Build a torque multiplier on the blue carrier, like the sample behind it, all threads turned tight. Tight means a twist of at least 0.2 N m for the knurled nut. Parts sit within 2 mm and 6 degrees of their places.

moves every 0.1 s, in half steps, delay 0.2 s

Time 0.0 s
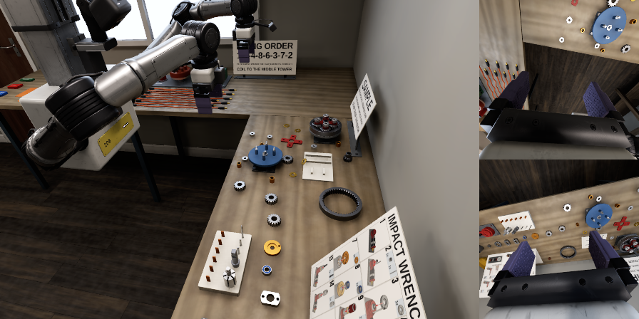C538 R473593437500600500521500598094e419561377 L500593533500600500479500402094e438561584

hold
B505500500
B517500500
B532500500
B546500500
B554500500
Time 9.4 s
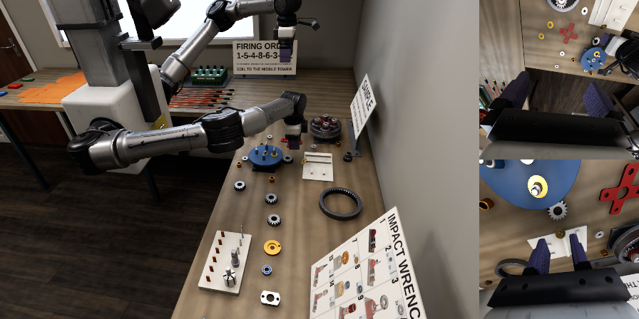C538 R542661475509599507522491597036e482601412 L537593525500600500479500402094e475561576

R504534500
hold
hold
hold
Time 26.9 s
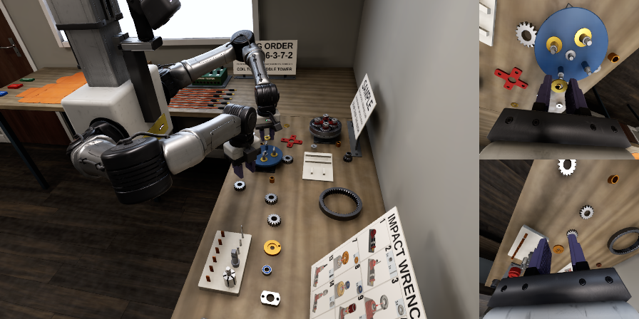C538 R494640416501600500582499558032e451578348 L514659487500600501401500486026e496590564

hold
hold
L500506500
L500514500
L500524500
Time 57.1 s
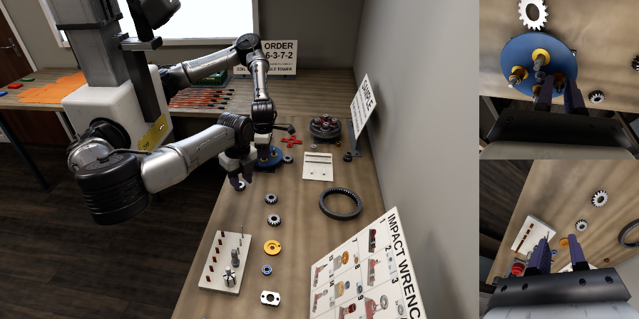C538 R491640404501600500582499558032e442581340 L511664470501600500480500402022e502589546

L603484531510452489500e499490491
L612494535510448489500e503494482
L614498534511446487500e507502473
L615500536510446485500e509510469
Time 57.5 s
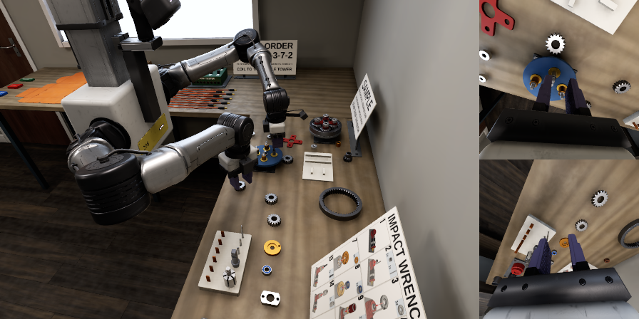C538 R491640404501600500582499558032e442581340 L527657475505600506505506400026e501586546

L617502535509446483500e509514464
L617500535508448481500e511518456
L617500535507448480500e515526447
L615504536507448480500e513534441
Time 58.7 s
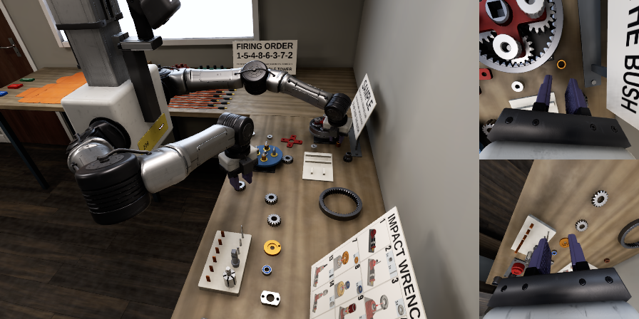C538 R491641404501600500582499558032e442581340 L586670494518594529585500447026e507609517

hold
hold
L502510503
L504522507500498500500
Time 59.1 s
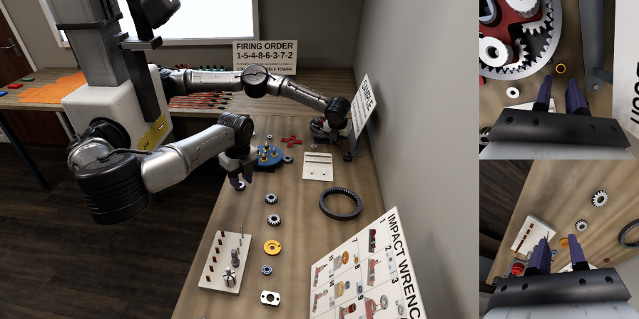C538 R491640404501600500582499558032e442581340 L587672495519594529585500447026e507611516

L505534509
L506534510
L505528509
L503514505
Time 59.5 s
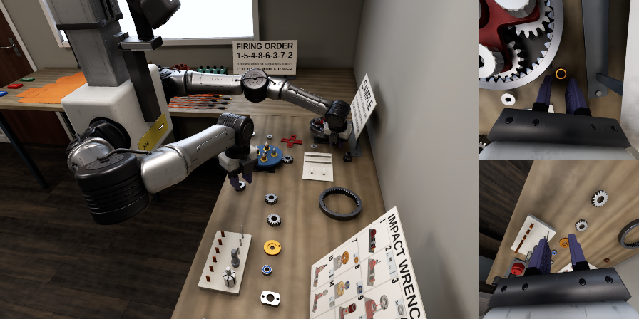C538 R491640404501600500582499558032e442581340 L588677496518594530585500447026e506615515

L501506502
hold
L502500499500500500486
hold
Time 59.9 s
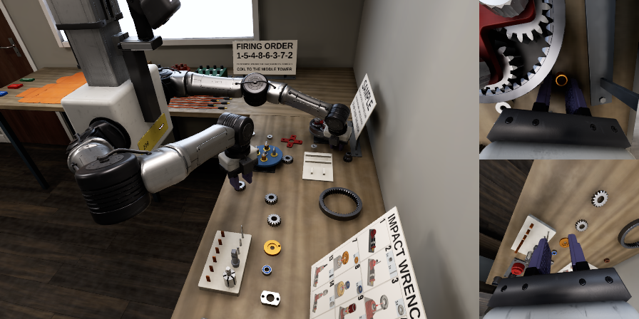C538 R491640404501600500582499558032e442581340 L588680497518594529585500447026e506619514

hold
hold
hold
hold
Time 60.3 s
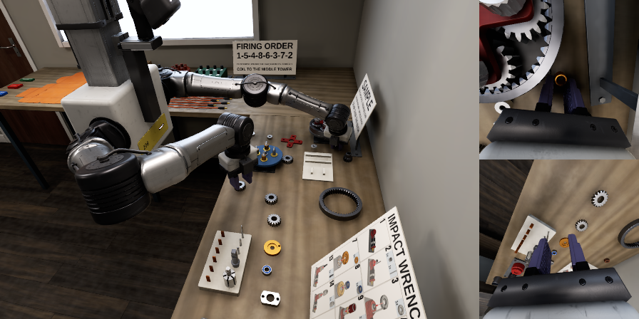C538 R491640404501600500582499558032e442581340 L588680497518594530585500447017e506619513

hold
L500500500500500500494
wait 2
L500488500
L497470499
L493440500498504501500e508440537
L485414498498508501500e506414548
L478396495498512501500
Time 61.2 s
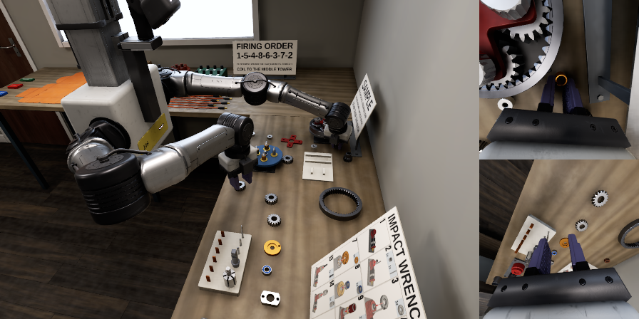C538 R491641404501600500582499558032e442581340 L588678497518594529585500447017e506616514

L466396490498516504500
L443420483496526505500
L419452478497538507500
L397480473497550507500e477438582
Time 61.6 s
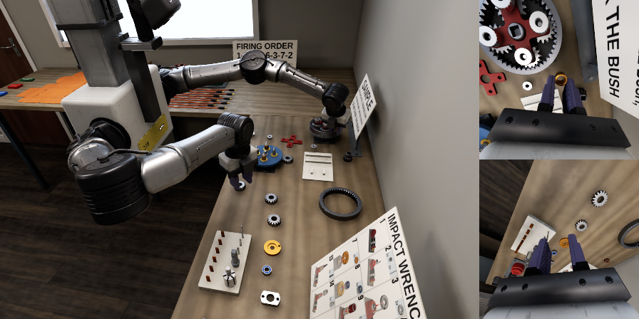C538 R491640404501600500582499558032e442581340 L584657496520594527580500440017e506598526

L387496467496556505500e475452575
L381502464495558503500e476464568
L379502465497560502500e477472558
L380504467500560500500e479478547
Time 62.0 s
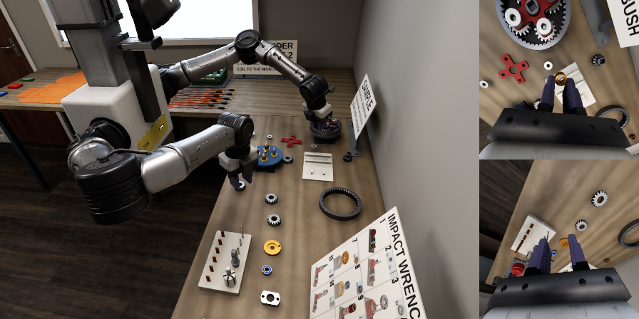C538 R491640404501600500582499558032e442581340 L564651490525595517555500417017e502584543

L381508464499560498500e484484535
L382516463500560496500e488490526
L387522467501556495500e493496516
L410524475501544495500e498500504
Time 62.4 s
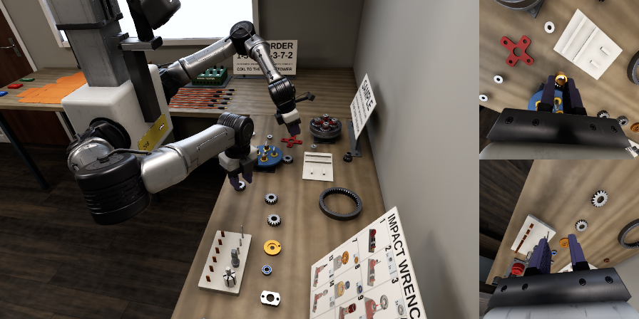C538 R491640404501600500582499558032e442581340 L538652483530595504515499401017e497579553

L440518482500530496500
L470514490499516498500
L491508496500506500500
hold
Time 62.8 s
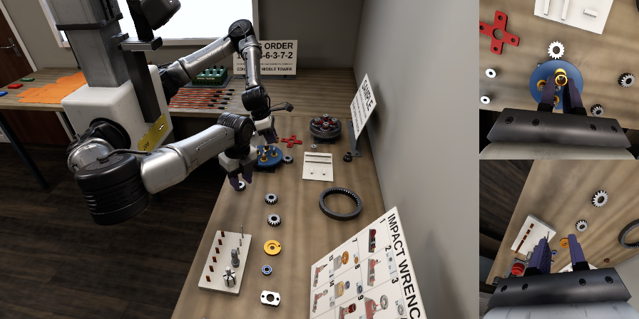C538 R491641404501600500582499558032e442581340 L520656478534594494485500401017e496579555

hold
hold
L500508500
L500514500502500499500
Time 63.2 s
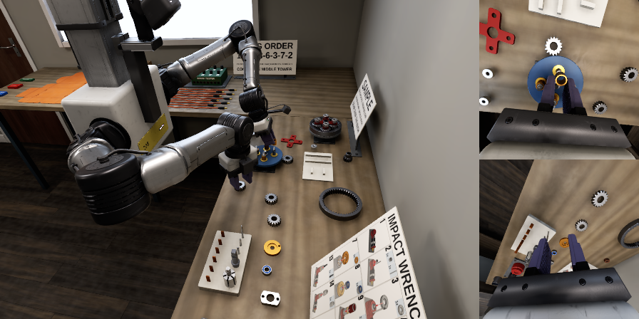C538 R491640404501600500582499558032e442581340 L518657477534594493480500402017e497579555

L500522500
L500528500
L500530500
L500528500
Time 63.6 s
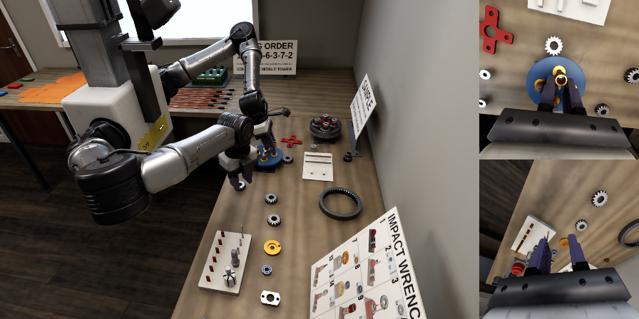C538 R491640404501600500582499558032e442581340 L518661478534594494480501402017e497581554

L500528500
L500528500e507512489
L500524500
L503514501500500500510
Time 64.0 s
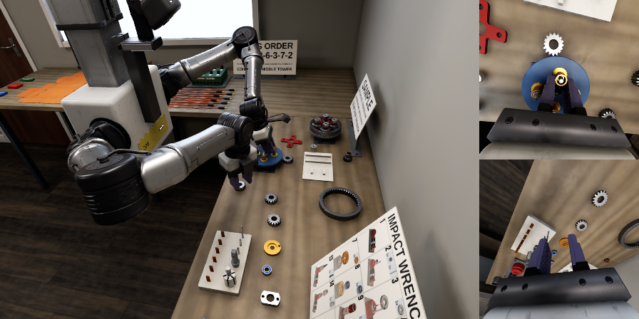C538 R491640404501600500582499558032e442581340 L518666477534594493480500402017e499585553

L503506501500500500505
hold
hold
hold
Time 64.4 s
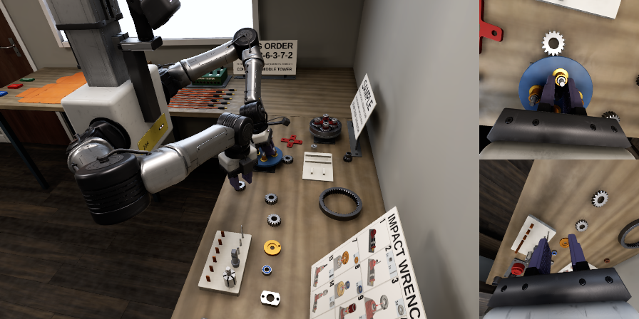C538 R491641404501600500582499558032e442581340 L518669477534594493480501402017e500586552

hold
hold
hold
L500486500
L500470500501500502500
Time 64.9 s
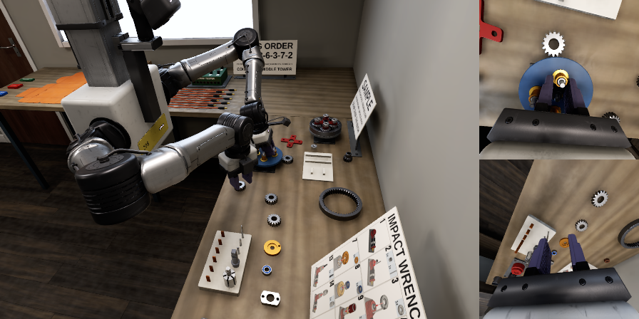C538 R491640404501600500582499558032e442581340 L518669477534594494480501402022e500586552

L510446501500496507500
L523432503499490514530
L547452504500478528500
L566490505500466539500
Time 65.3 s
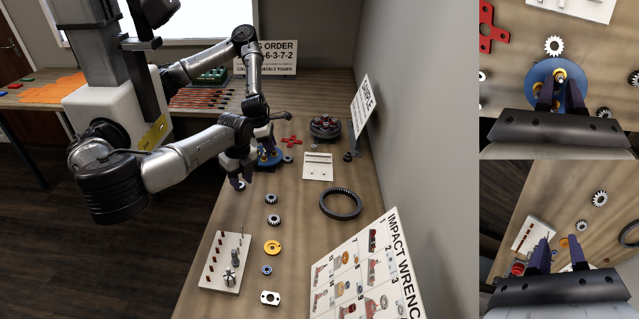C538 R491640404501600500582499558032e442581340 L519661478531595494482500402022e498583553

L565540503500466539500e522540470
L550574502501474529500
L529574501503486517500
L513552502502492508500
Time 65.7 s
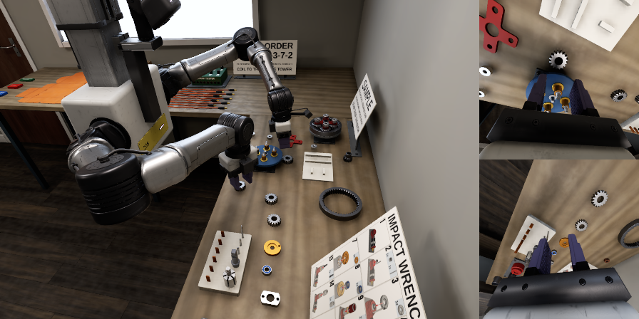C538 R492640404501600500582499558032e442581340 L532662478506600499504498400046e500585551

L505526501
L503508501500500500500
L500502500
hold
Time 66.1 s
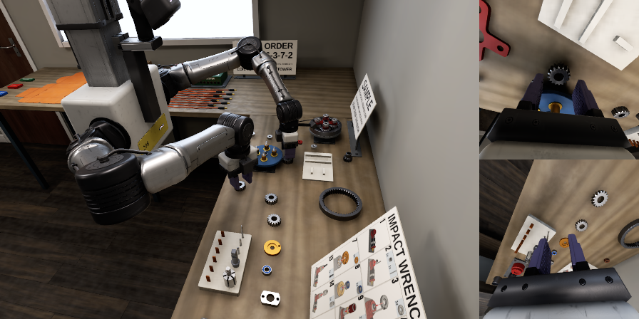C538 R491640404501600500582499558032e442581340 L535672479500600500509500400052e503593547

L498502501
L498510501
L500522500
L500534500
L500536500
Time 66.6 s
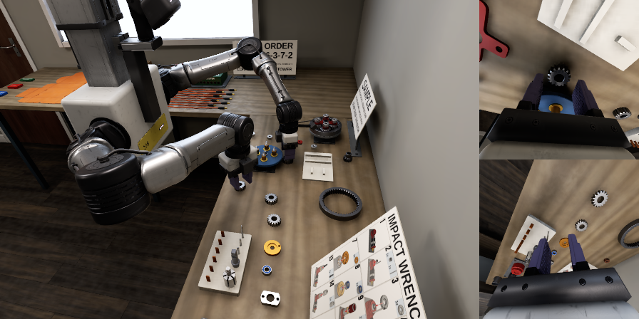C538 R491640404501600500582499558032e442581340 L535673479500600500509500400052e503594547

L500530500
L500516500
L500506500
L500502500
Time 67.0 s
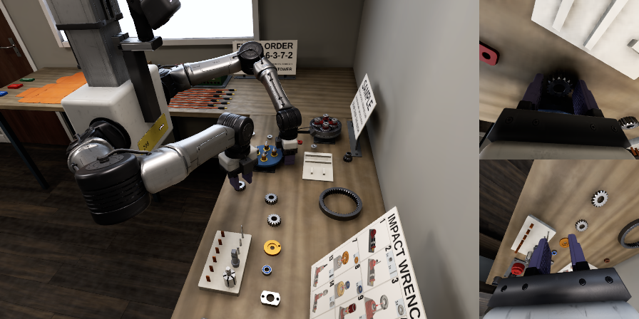C538 R491640404501600500582499558032e442581340 L535680479500600500509500400052e504598546

L500500500500500500480
L500500500
Le499492498
hold
hold
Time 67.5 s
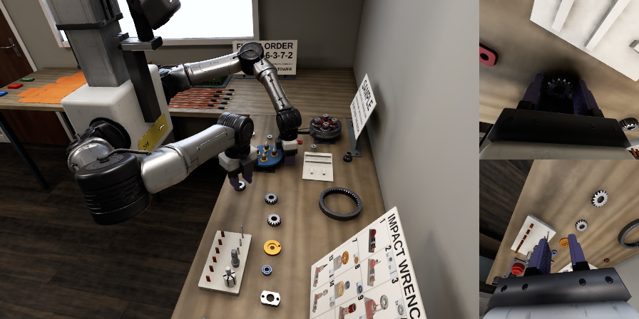C538 R491640404501600500582499558032e442581340 L535680479500600500509500400052e504599546

hold
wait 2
L504490500
L507476500
L507448500
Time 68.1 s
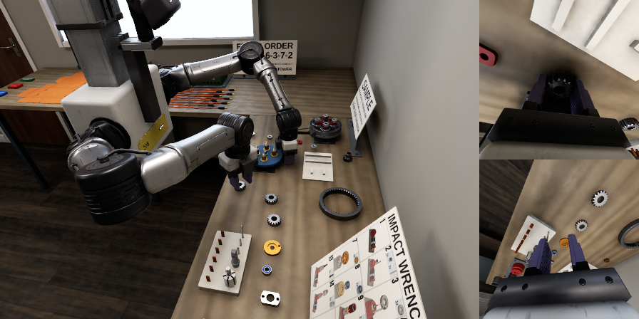C538 R491640404501600500582499558032e442581340 L534680479500600500509500400042e504598545

L503426501500498500500
L496410498e487450513
L484406496500496500500e484446512
L456430494500492500500e483452515
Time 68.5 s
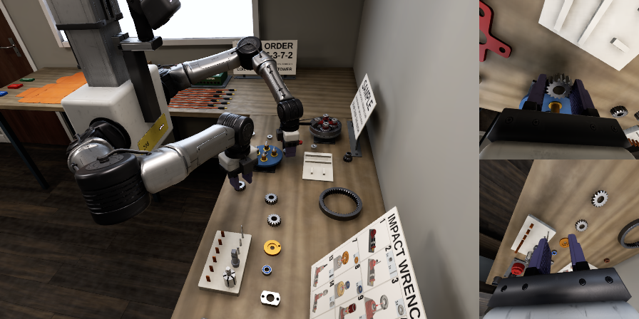C538 R491640404501600500582499558032e442581340 L536668479500600500510500400042e503593547

L434462491500488500500e485464514
L435490492501490502500e491478508
L454502493499492503500e497490502
L476506496
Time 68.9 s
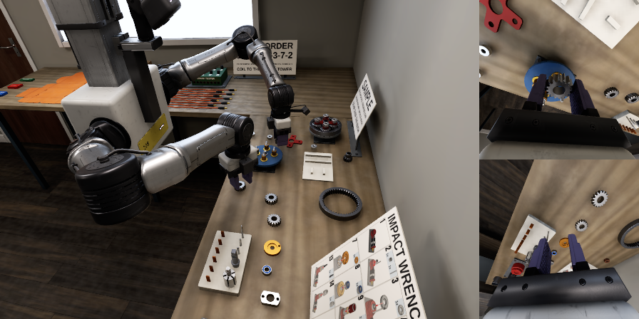C538 R491641404501600500582499558032e442581340 L525656477501600500516500401042e500583550

L492504498
L500504500
hold
hold
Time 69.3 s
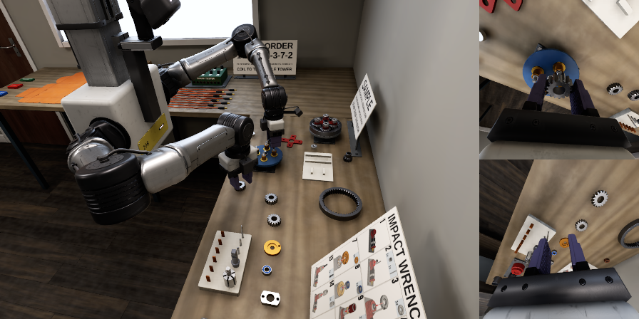C538 R491640404501600500582499558032e442581340 L521657477500600500518500402042e499582550

hold
L500506500
L500514500
L500524500501500497500
L500530500
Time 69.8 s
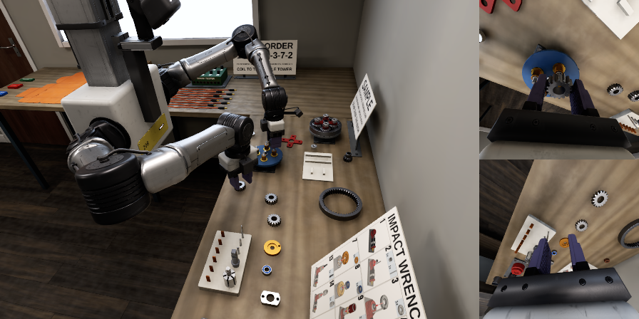C538 R491640404501600500582499558032e442581340 L521658477500600500518500402042e499583550

L500530500
L500524500
L498520501
L498520501
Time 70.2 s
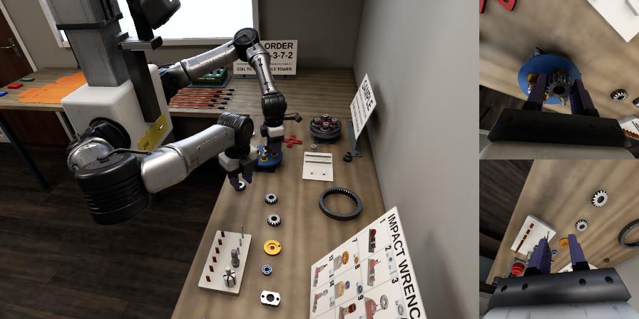C538 R491640404501600500582499558032e442581340 L521664477501600500518500402042e500586549

L500520500
L500526500
L498532501
L498534501
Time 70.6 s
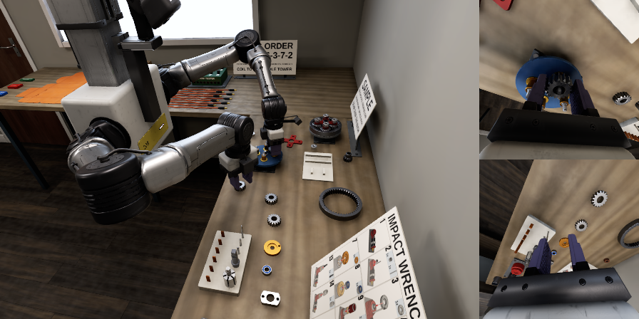C538 R492640404501600500582499558032e442581340 L521667477501600500518500402042e501587549

L498532501
L498526501
L497524502
L497524502
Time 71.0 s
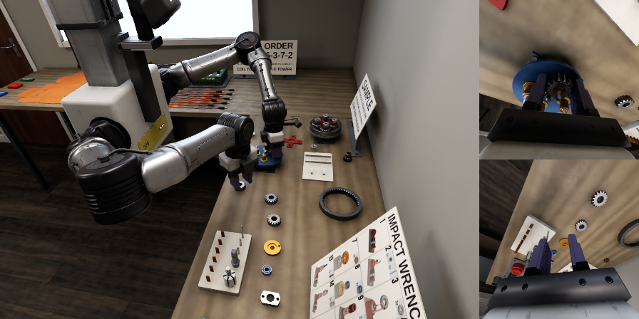C538 R492641404501600500582499558032e442581340 L521670477501600500518500402043e502589548

hold
hold
R493500476500506500500 L498512501e501500495
R487500447500512500500 L498506501501500502510
R482500415500518500500 L498504501501500502504
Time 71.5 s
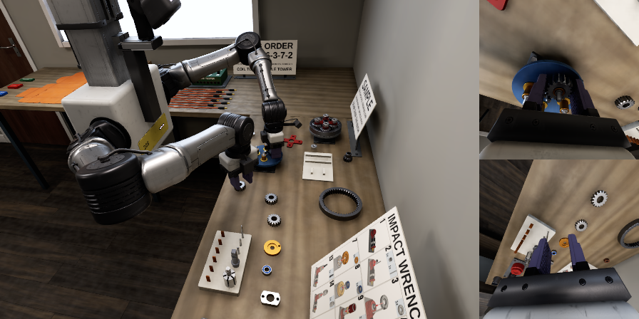C538 R492641404501600500582499558032e442581340 L521670477501600500518499402042e502589549

R480500400498522501500e427516453 L498502501
R480500412498520501500e431512460 L498490501
R485500437500514500500 L497476499
R493500465500508500500 L494456494500502500500
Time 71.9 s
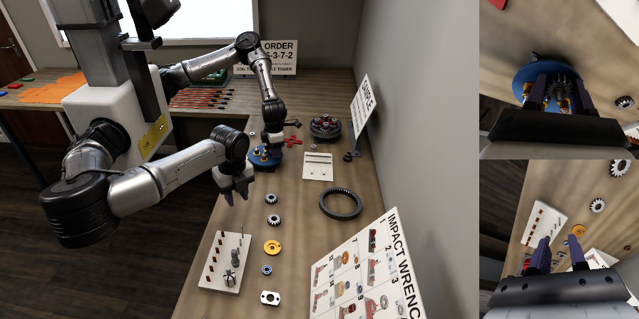C538 R488640386501600500589500546032e430584331 L521670477501600500518500402045e502589548

L484446481500506500505
R500500500 L460452456500512500500
L435470434500520500500e501470448
L418486418500524500500e505476427
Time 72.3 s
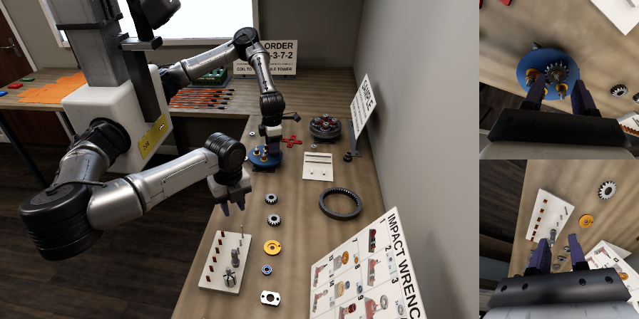C538 R486640379501600500591499541032e423586327 L518660474501600500515500401046e500585548

L414498414500526500500e508488416
L414514414501526502500e509500410
L418530418501526502500e508512409
L430548430498522501500e507524414
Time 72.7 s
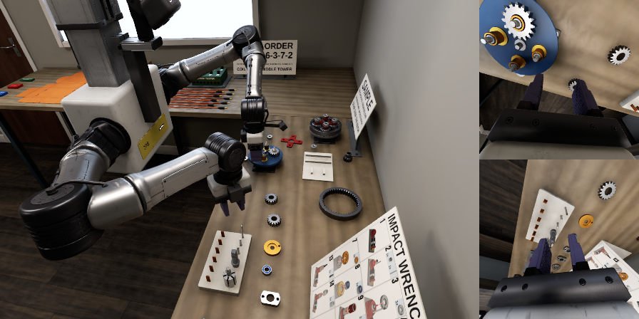C538 R486640379501600500591500541032e423586327 L501658457501600500498500400051e501580535

L447558448498516501500
L472552473500508500500
L489538490
L499520498
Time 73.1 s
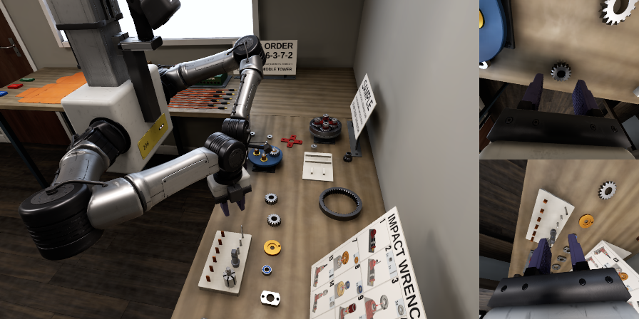C538 R486640379501600500591500541032e423586327 L488668443500600500483500401051e503584516

hold
hold
hold
L499512503
L499524503498502501500
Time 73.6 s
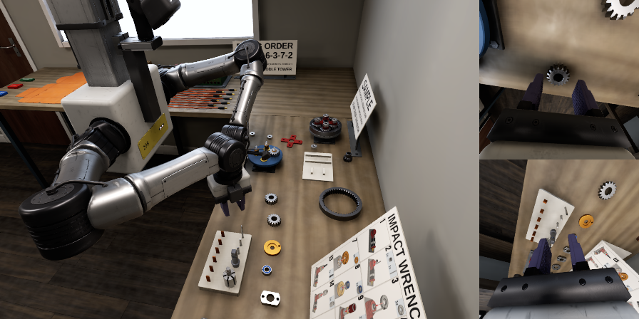C538 R486640379501600500591500541032e423586327 L487672443501600500483500401051e503588513

L498534501
L500536500
L500528500
L500516500
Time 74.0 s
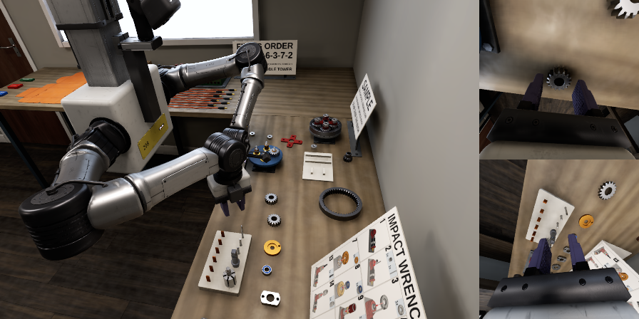C538 R486640379501600500591500541032e423586327 L487676443500600499482499402051e504591513

L500506500
hold
hold
L500500500500500500480
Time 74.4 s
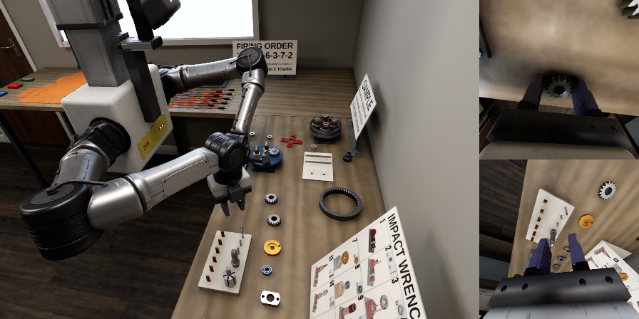C538 R486640379501600500591500541032e423586327 L487680443500600499482499402051e504594512

hold
hold
hold
hold
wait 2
